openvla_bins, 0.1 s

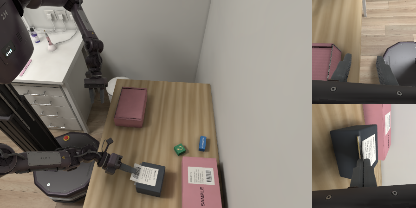R -102 296 946, 89 41 21, 41 -50 -76, 0. L -311 -16 1136, 3 98 19, -98 -1 18, 45. Base. Camera 1014, 0 -62 -78

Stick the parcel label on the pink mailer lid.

129 127 126 128 128 128 0 128 128 128 128 128 128 104 128 128 128
